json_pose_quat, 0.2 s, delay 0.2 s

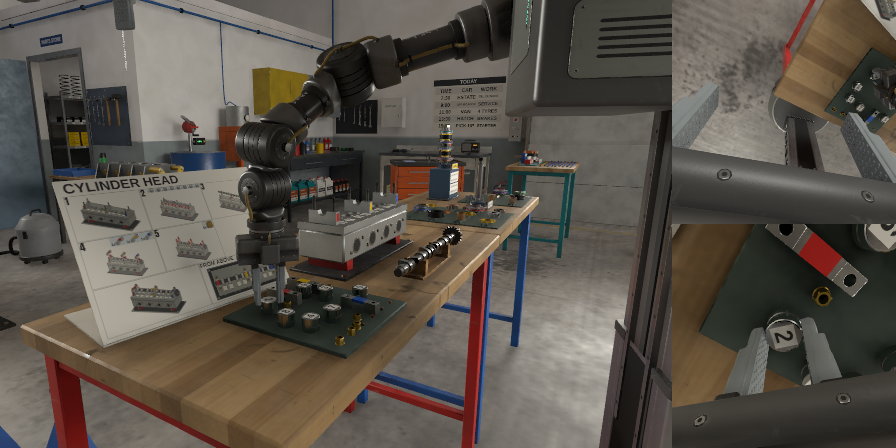R 540 -40 33, 0 0 -100, -84 -55 0, 31. L 583 286 470, 0 0 -100, 0 -100 0, 110. Base. Camera 197 679 343, 27 -94 -21, -96 -28 0
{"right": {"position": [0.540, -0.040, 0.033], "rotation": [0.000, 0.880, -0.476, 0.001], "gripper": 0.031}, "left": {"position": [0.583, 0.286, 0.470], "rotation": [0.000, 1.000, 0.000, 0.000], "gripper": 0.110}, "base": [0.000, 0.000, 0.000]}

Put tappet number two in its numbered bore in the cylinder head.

{"right": {"position": [0.538, -0.072, 0.101], "rotation": [-0.001, 0.946, -0.325, 0.002], "gripper": 0.021}, "left": {"position": [0.582, 0.286, 0.470]}}
